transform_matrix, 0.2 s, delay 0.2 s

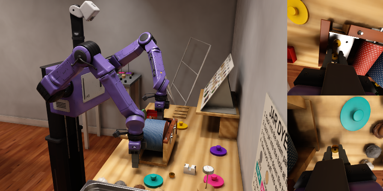R 489 -209 43, -1 0 -100, 36 -93 0, 24. L 467 135 105, 0 0 -100, 19 -98 0, 22. Base. Camera 949 -1087 695, -41 85 -32, 90 43 0
right matrix: 0.934 0.357 -0.006 0.489 0.357 -0.934 0.000 -0.209 -0.006 -0.002 -1.000 0.043; gripper: 0.024
left matrix: 0.982 0.189 0.003 0.467 0.189 -0.982 0.002 0.135 0.003 -0.001 -1.000 0.105; gripper: 0.022
base: 0.000 0.000 0.000

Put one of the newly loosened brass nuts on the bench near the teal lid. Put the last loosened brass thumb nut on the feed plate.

right matrix: 0.940 0.340 0.005 0.489 0.340 -0.940 -0.001 -0.210 0.004 0.003 -1.000 0.016; gripper: 0.000
left matrix: 0.984 0.179 0.002 0.467 0.179 -0.984 0.000 0.135 0.002 0.001 -1.000 0.091; gripper: 0.000
